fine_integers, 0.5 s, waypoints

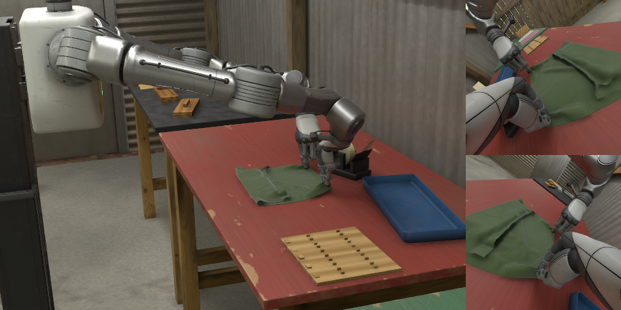R 714 -117 34, -1 0 -100, 7 100 0, 0, tips 18 44 133, 19 58 134, 7 49 68, -11 47 60. L 728 86 18, 0 0 -100, 7 100 0, 0, tips 17 -41 135, 18 -58 136, 6 -47 81, -11 -44 72. Base. Camera 49 -1749 680, 23 92 -31, 97 -25 -4
71387,-11717,3422,-1028,-31349,34,0,1751,4376,13316,1900,5799,13424,734,4858,6766,-1073,4668,6035,72845,8622,1841,-1061,-31379,-15,0,1685,-4070,13489,1757,-5771,13620,641,-4667,8050,-1077,-4355,7156,0,0,0

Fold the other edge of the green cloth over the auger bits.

71345,-11686,3429,-1041,-31198,-9,0,2053,7169,11987,2297,3207,11986,731,4838,6792,-1071,4601,6068,72228,8842,3441,-1056,-31381,-14,0,1981,-6598,12530,2236,-3301,12551,640,-4669,7696,-1077,-4355,6856,15,27,-2
